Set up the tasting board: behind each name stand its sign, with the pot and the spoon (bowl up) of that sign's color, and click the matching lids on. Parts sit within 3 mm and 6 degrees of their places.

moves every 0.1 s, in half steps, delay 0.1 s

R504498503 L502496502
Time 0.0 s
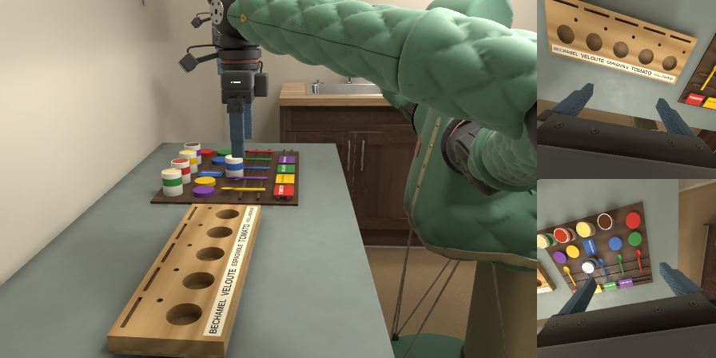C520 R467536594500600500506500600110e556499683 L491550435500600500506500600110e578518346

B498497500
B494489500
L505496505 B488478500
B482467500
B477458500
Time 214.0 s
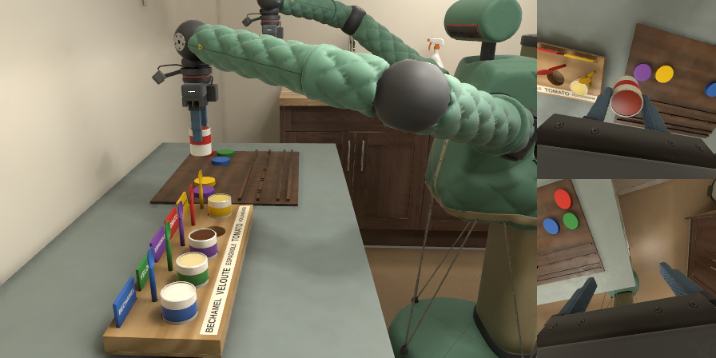C520 R502536650500600500506500600110e590499739 L462563498500600501506499600049e566528424

L525484397
L526484399
L526484401
L524486401e537514470
L524488405e537510474
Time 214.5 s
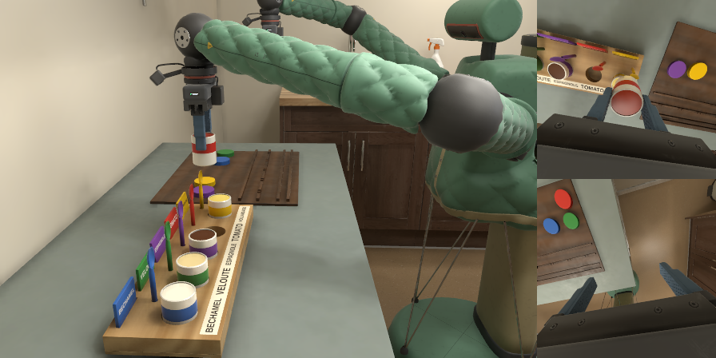C520 R502536650500600500506500600110e590499739 L469560470500600501506499600049e581533412

L522500414e530518477
L520518428e526520480
L514542452
L508566473
L504580488
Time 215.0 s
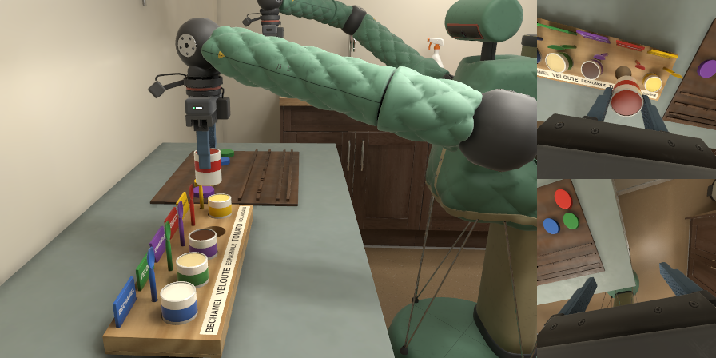C520 R502536650500600500506500600110e590499739 L473565451500600500506500600049e589537406

L503582496
L502566502
L504548503e494512501
L504530503e493504503
L502510502
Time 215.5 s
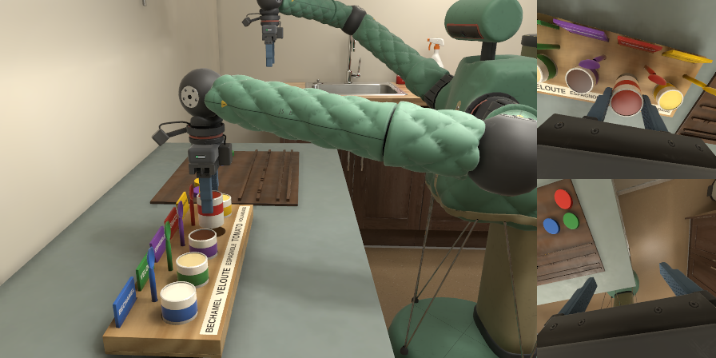C520 R502536650500600500506500600110e590499739 L473586449500600500506500600049e591544403

hold
hold
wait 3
L504494503
L503494505
hold
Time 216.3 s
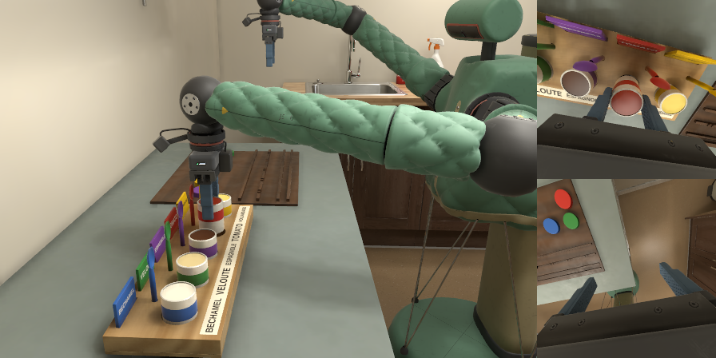C520 R502536650500600500506500600110e590499739 L473587449500600500506500600049e591544403

L501494504
hold
hold
L504498501
L506502501
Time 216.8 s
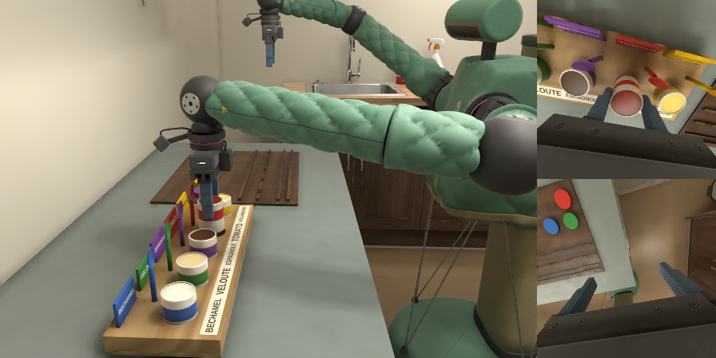C520 R502536650500600500506500600110e590499739 L473587450500600500506500600049e591544403

L504506503
L502508502
L502514502
L504518503
L504516501
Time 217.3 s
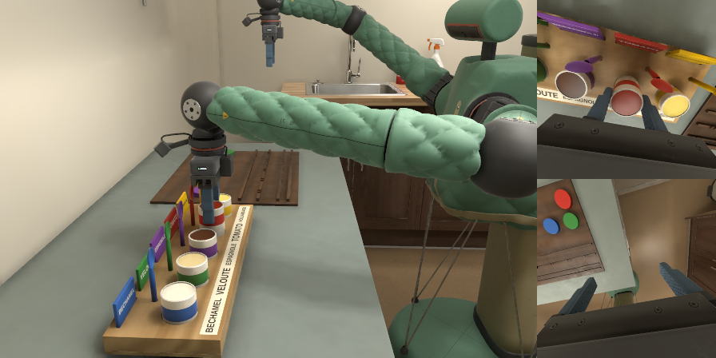C520 R502536650500600500506500600110e590499739 L473591450500600500506500600049e591546403

L502512500
L502506502
L502502502500500502515
hold
hold
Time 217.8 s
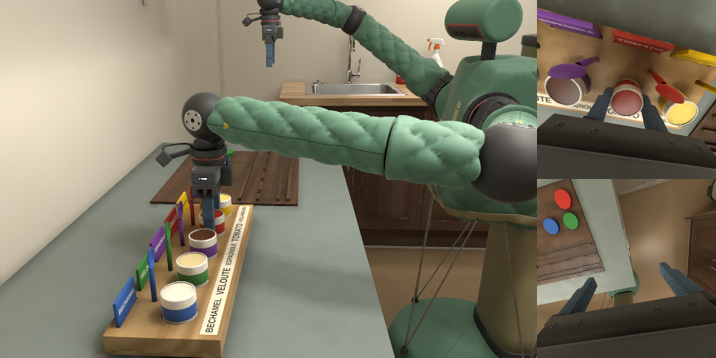C520 R502536650500600500506500600110e590499739 L473595450499600500506500600051e591547402

hold
hold
L502490502
L504480503
L504460503
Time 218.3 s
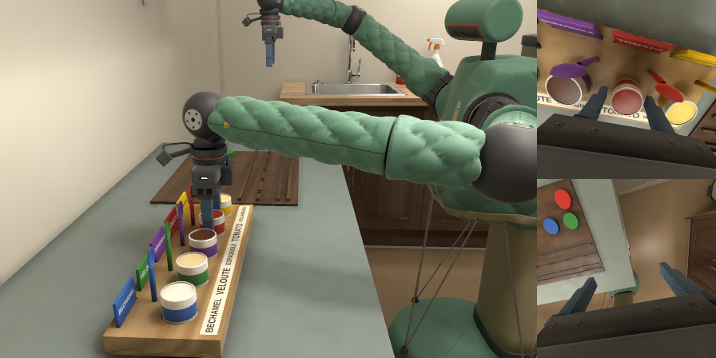C520 R502536650500600500506500600110e590499739 L473593450499600500506500600064e591547402

L503444505e484480512
L501436516e479476515
L501438533500500500509e471476520
L501454555e466476523
L502474575
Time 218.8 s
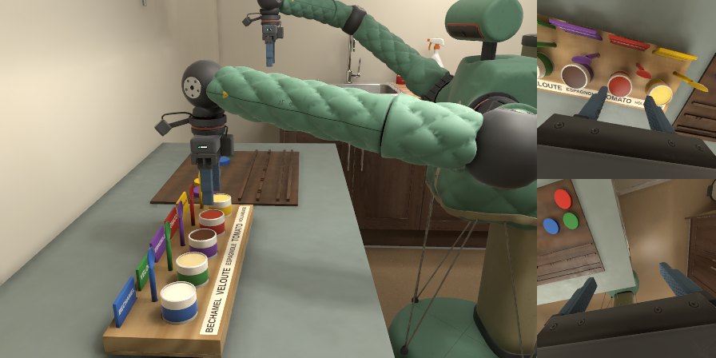C520 R502536650500600500506500600110e590499739 L473580455499600500506500600064e590542404

L499490595
L499502605
L501508608e443486539
L501508609e442482543
L501506609500500500500e440484547
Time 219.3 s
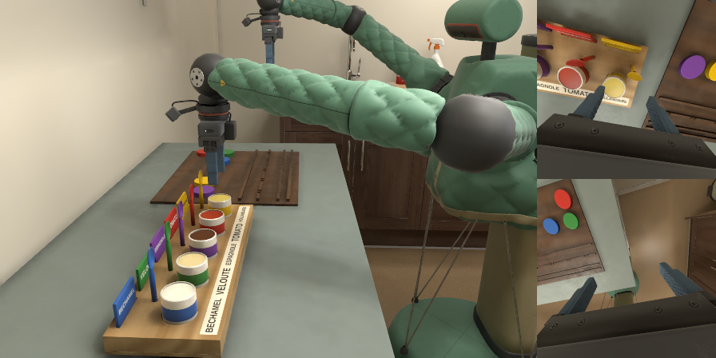C520 R502536650500600500506500600110e590499739 L473580484499600500506500600073e577537413

L501508608e440492547
L501508608e439494549
L500508609e436490557
L500506611e436490560
L501508609e437490563
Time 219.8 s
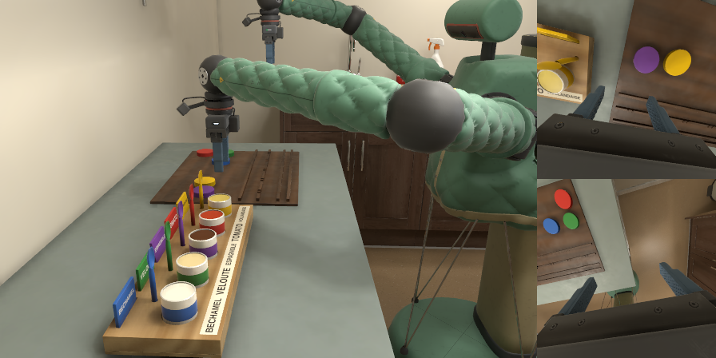C520 R502536650500600500506500600110e590499739 L472583510500600499506501600073e566534422

L500508611e437492567
L499508607e438494569
L497508607e438498573
L495510607e439498577
L491512606e438500583
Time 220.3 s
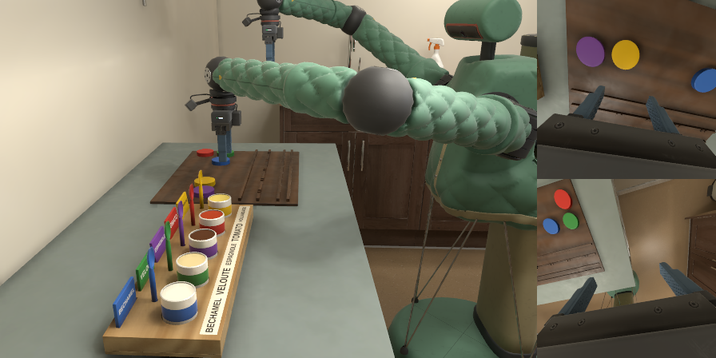C520 R502536650500600500506500600110e590499739 L471586540500600500506500600073e551531439

L487514605e439504587
L481516602e441508592
L477518602e442512596
L476518595e449514591
L480520586e456516584
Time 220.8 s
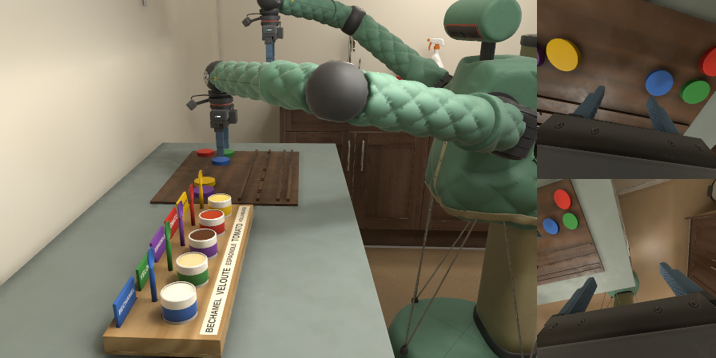C520 R502536650500600500506500600110e590499739 L465592572500600499506501600073e534530466

L486516565e467514568
L490514547
L496510524
L499506508
hold
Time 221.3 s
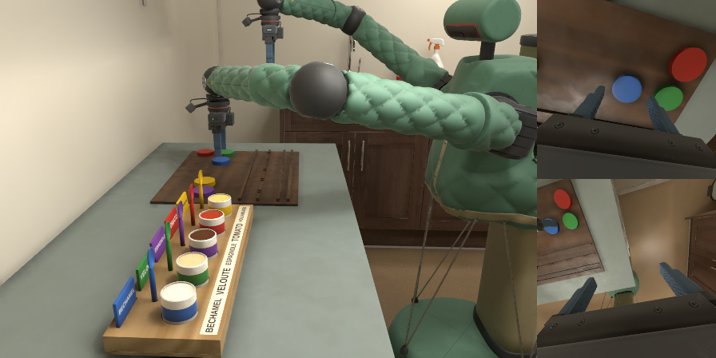C520 R502536650500600500506500600110e590499739 L462596583500600500506500600073e530532475

L502498498
hold
hold
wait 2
L501498496
L501498494
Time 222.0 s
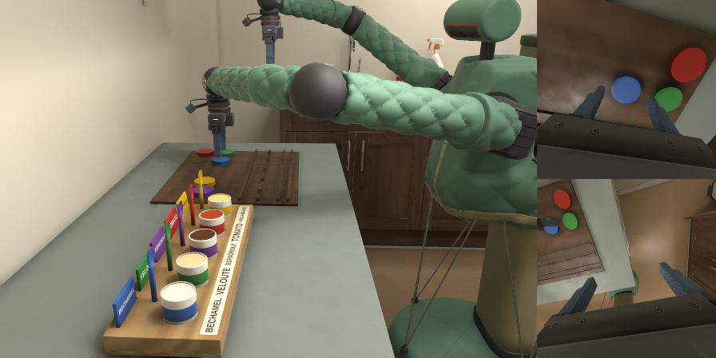C520 R502536650500600500506500600110e590499739 L462596583500600500506500600073e530532476

hold
L503498496
hold
hold
L502506498
L502518498
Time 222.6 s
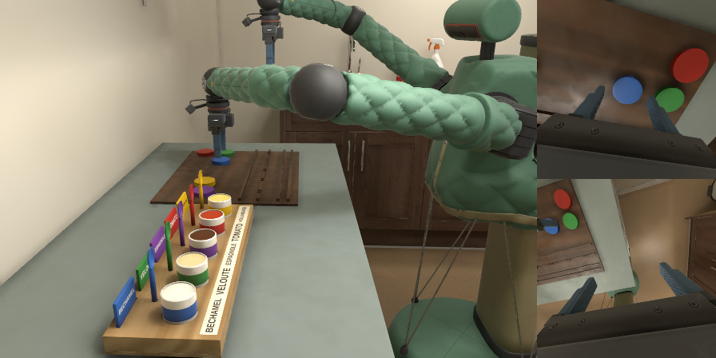C520 R502536650500600500506500600110e590499739 L462597583500600500506500600073e530532475

L502524498
L502522498
L502518498
L502514498
L500506498
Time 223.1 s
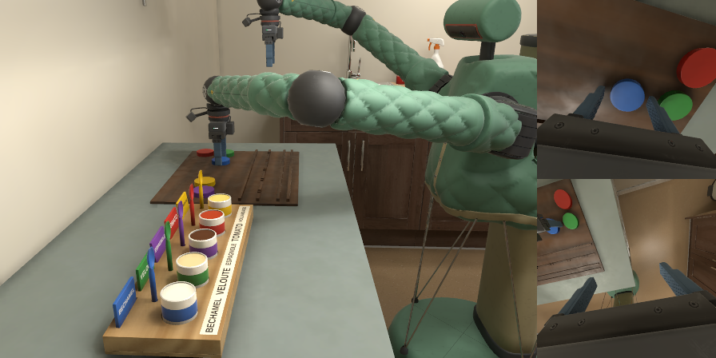C520 R502536650500600500506500600110e590499739 L462603583500600500506500600073e529536475

hold
L502498498
L502498498500500500460
L502498498500500500460
L502496498500500500460
L502496498500500500460
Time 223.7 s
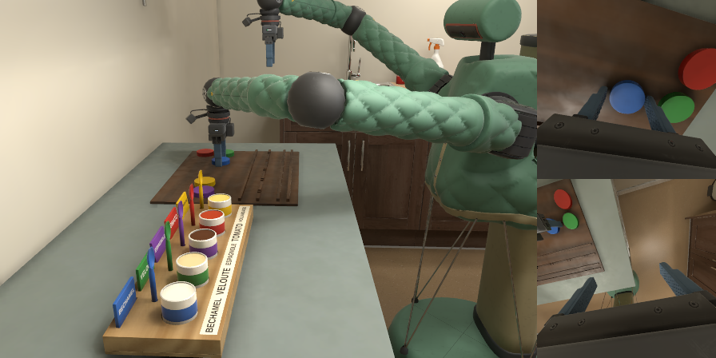C520 R502536650500600500506500600110e590499739 L462604583500600500506500600056e529536475

L502496498500500500490
L503490496500500500490
L503482496500500500490
L509464491e502490502
L515444484e507478497
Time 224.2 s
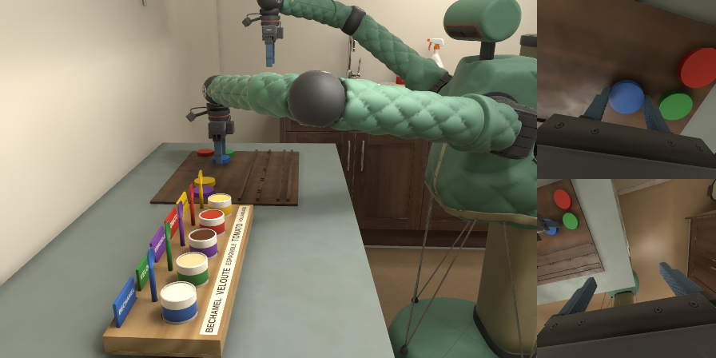C520 R502536650500600500506500600110e590499739 L463600582500600499506501600055e529534474

L522424475e515472482
L526416464e518472475
L523422445e522478465
L518438428e528486452
L512462411e530500442
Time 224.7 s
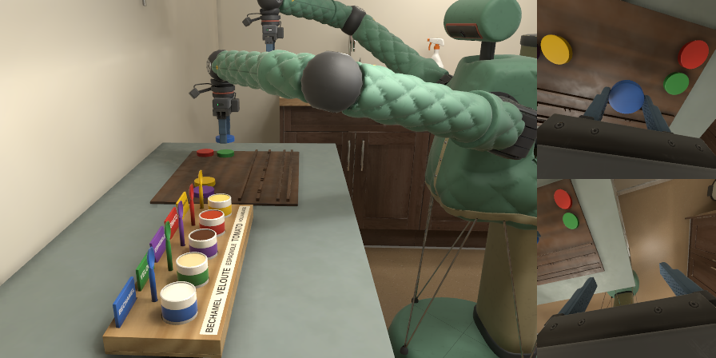C520 R502536650500600500506500600110e590499739 L468582572500600500506500600055e535526466

L507474396e533508434
L503484391e535512435
L503486391e537514437
L504484387e541516436
L504486387500500500500e540518440
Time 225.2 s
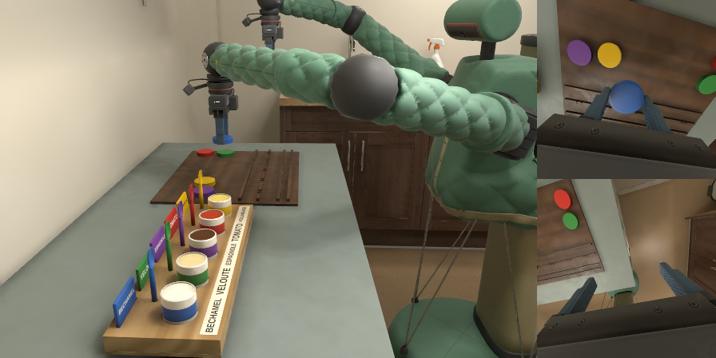C520 R502536650500600500506500600110e590499739 L469577544500600500506500600055e547526446

L502486389e539516446
L502486389e541516448
L502486389e540516452
L502484389e540516454
L502484389e539516458
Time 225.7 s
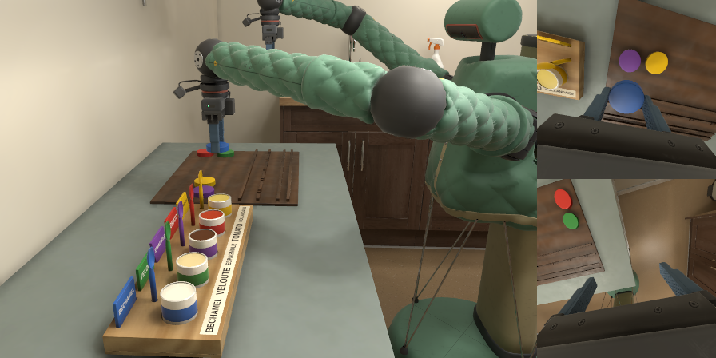C520 R502536650500600500506500600110e590499739 L469573510500600500506500600055e564530426

L502486387e539518460
L503486391e534516467
L503484391e533514469
L504486389e533516471
L503484391e530514475
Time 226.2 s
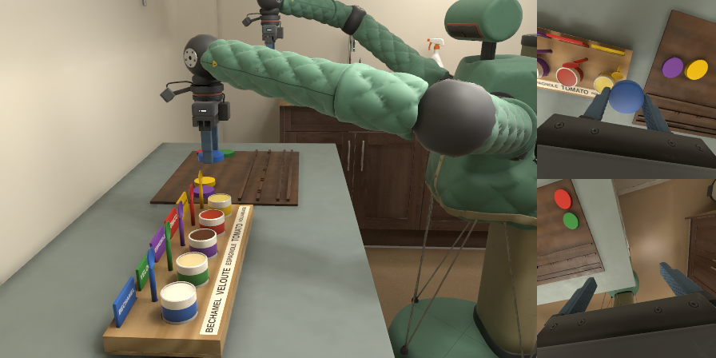C520 R502536650500600500506500600110e590499739 L469570479500600500506500600055e577534414

L501484393e526512480
L501484393e525510482
L503486391e523512483
L503484391e516514486
L503484391e516510488
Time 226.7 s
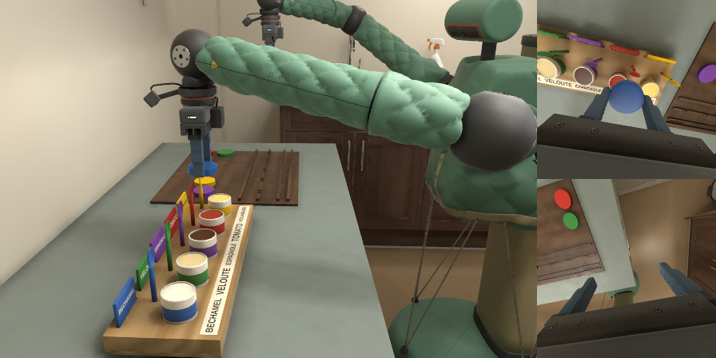C520 R502536650500600500506500600110e590499739 L470567449500600500506500600055e587538407

L503484391e513504492
L504484389e511504494
L501484391e505504497
L501484391e500502500
L504486389e498502502
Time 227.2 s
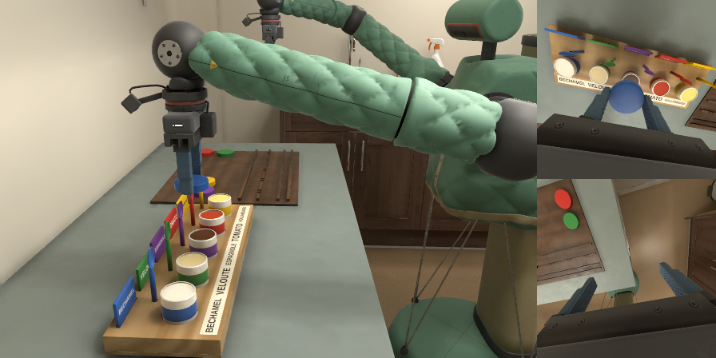C520 R502536650500600500506500600110e590499739 L470564418500600501506499600055e592539403

L503484393e493500505
L503484395e487496508
L502494401e484500510
L502508415e482504509
L502532436e485510506
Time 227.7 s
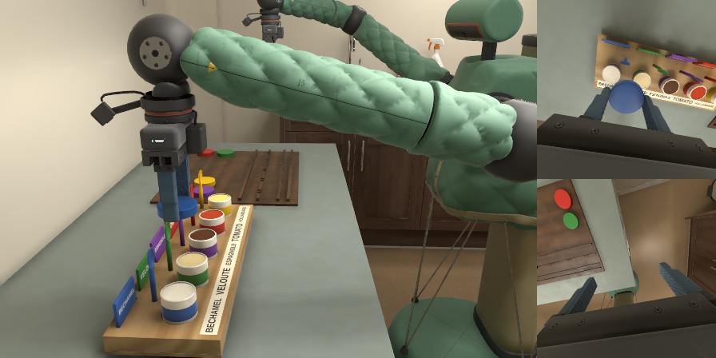C520 R502536650500600500506500600110e590499739 L470563389500600501506499600055e593539403

L501556458e491520503
L502576478e494528499
L501582494e498528498
L502568502
L503548505
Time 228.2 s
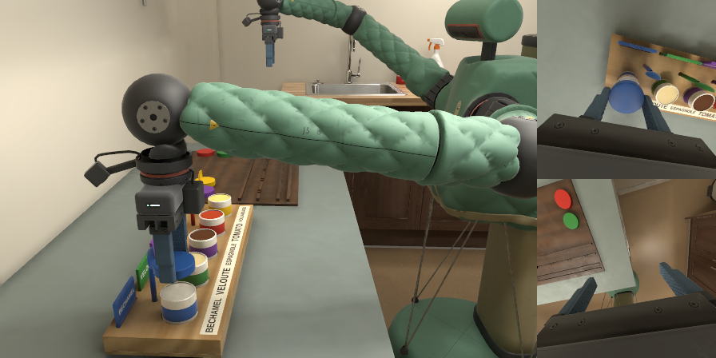C520 R502536650500600500506500600110e590499739 L470583383500600500506500600055e595546401

L503524505
L502506502
L502498502
hold
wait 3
L503494507
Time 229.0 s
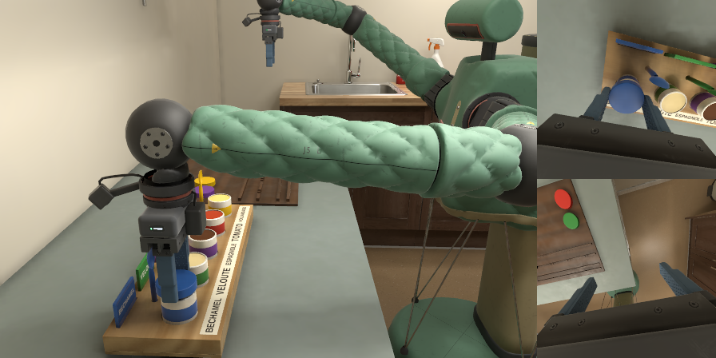C520 R502536650500600500506500600110e590499739 L470587383500600500506500600055e595547401

hold
hold
hold
L504500503
L504504503
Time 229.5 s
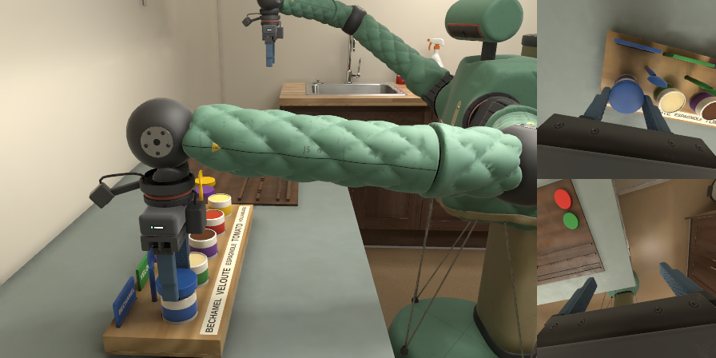C520 R502536650500600500506500600110e590499739 L470587384500600500506500600055e595547400

L504506503
L502506502
L502510500
L504514503
L504518503
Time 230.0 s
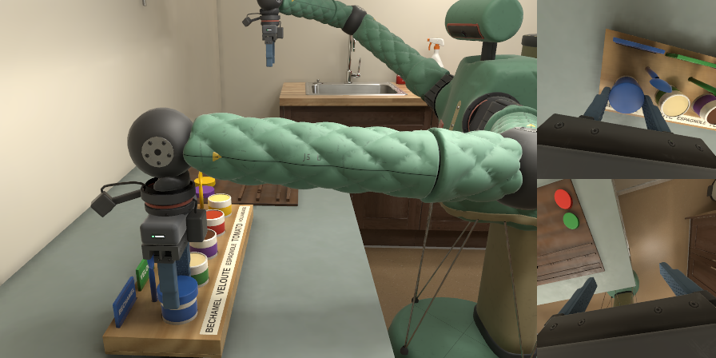C520 R502536650500600500506500600110e590499739 L470590384500600500506500600055e596548400

L504520503
L502522500
L502524500
hold
L502522502
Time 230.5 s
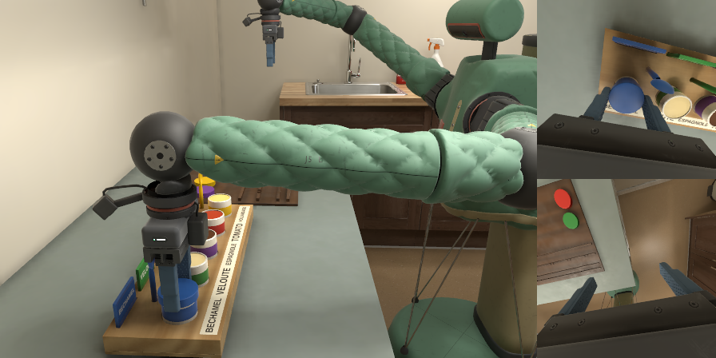C520 R502536650500600500506500600110e590499739 L470591384499600500506501600055e595549400

L504512501
L504500501
L504492503
L504488503
L504486503
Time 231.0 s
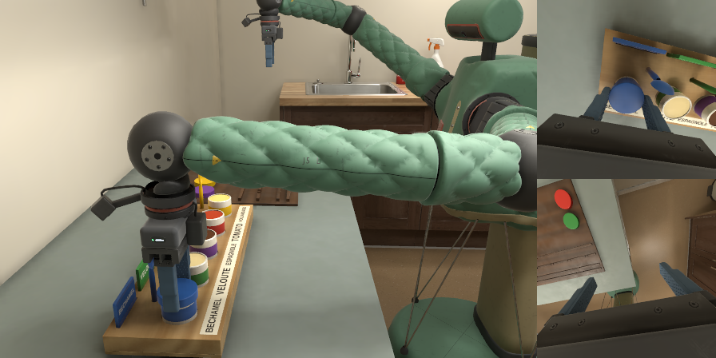C520 R501536649500600500506500600110e590499739 L470591384500600500506500600055e595549400

L506484503
hold
hold
L502496502
hold
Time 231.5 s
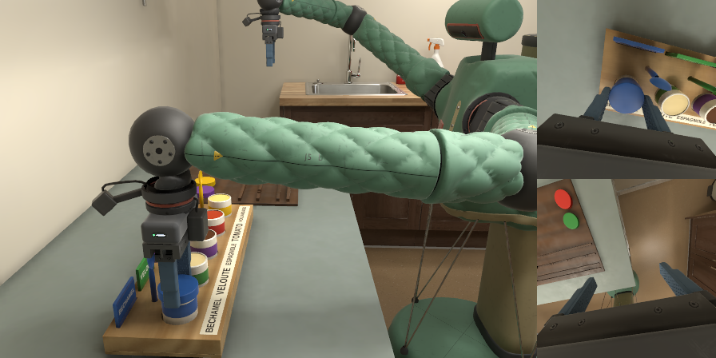C520 R502536650500600500506500600110e590499739 L470589384500600500506500600055e596549400

hold
hold
L502498502
L502502502
L502502502
L504500503500500500514
